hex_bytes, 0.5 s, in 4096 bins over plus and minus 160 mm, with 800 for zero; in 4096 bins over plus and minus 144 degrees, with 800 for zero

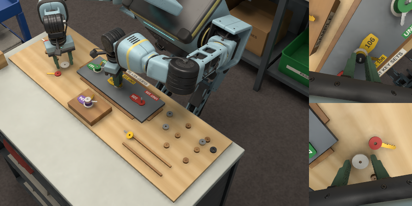R -386 1066 1129, 1 100 -1, -92 0 -40, 48. L -146 1043 1005, -1 100 0, 36 1 93, 21. Base. Camera 1097, 0 76 65, 100 0 0

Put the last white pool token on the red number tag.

800800800800800800BF0800800800800800800AB5800800800
